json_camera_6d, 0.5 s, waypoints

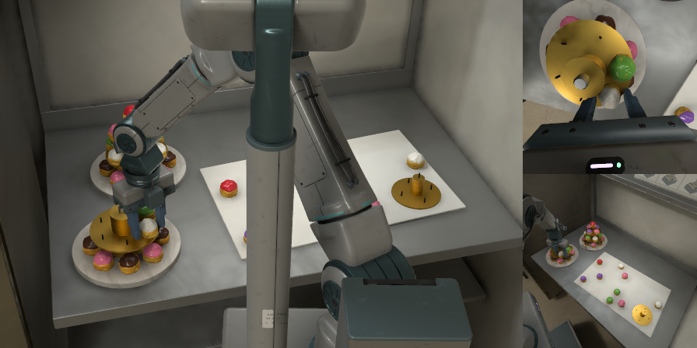R -223 103 1490, -1 79 61, 77 -38 51, 47. Camera 1068, 1 -79 -61
{"arm": {"position": [-0.223, 0.103, 1.490], "rotation": [-0.639, -0.473, 0.607, 0.769, -0.382, 0.512], "gripper": 0.047}}

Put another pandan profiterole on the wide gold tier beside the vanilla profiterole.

{"arm": {"position": [-0.213, 0.072, 1.473], "rotation": [-0.639, -0.473, 0.607, 0.769, -0.382, 0.512], "gripper": 0.053}}
